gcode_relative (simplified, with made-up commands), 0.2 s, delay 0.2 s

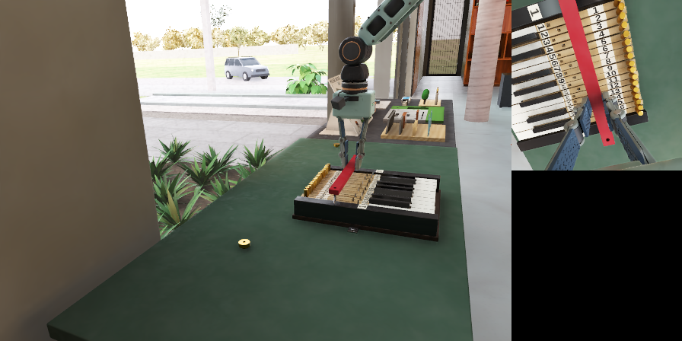R 520 -245 90, 1 0 -100, 100 0 1, 21. Base. Camera 319 727 405, 42 -85 -32, -90 -43 -5

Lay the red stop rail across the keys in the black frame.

G91 G1 X0.0 Y0.0 Z-3.8 A0.0 B0.0 C0.0 S0.0
